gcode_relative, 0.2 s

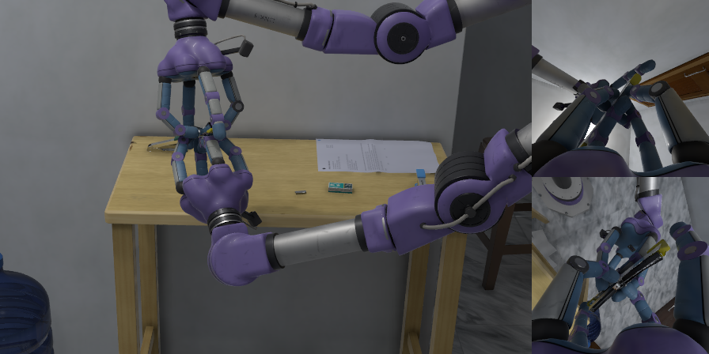R 726 -45 260, -17 40 -90, 92 39 0, 13, tips 0 -17 161, 116 0 177, 0 16 161, -115 0 177. L 732 -64 252, 33 -81 49, 18 -45 -87, 0, tips 0 24 178, 15 0 181, 2 13 156, -18 -1 182. Camera 514 1433 853, 6 -91 -41, -100 -8 2

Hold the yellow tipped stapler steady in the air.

T1 G91 G1 X0.0 Y0.0 Z0.0 A0.0 B0.0 C0.0 S18.0
T1 M100 (thumb) 0.0 -6.3 1.5
T1 M100 (middle) -0.1 7.0 1.5
T2 G91 G1 X0.0 Y0.0 Z0.0 A0.0 B0.0 C0.0 S0.1
